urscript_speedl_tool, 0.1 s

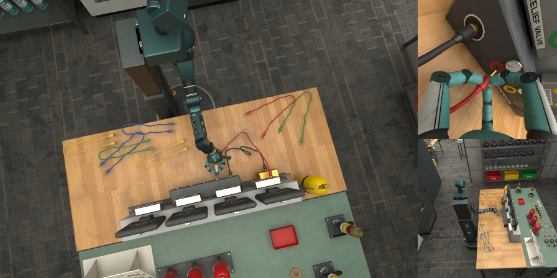R 48 1437 -6, 10 55 -83, -80 -45 -40, 16, tips 0 -18 136, 11 6 135, -15 9 135. Base. Camera 1482, 0 99 14, 100 0 0

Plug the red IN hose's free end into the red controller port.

speedl(in_tool([0.012, 0.001, 0.016, 0.00, 0.00, 0.00]), a=5)
rq_move(255)
set_thumb([0.000, 0.000, 0.000])
set_index([0.000, 0.000, 0.000])
set_middle([0.000, 0.000, 0.000])
set_base([0.000, 0.000, 0.00])
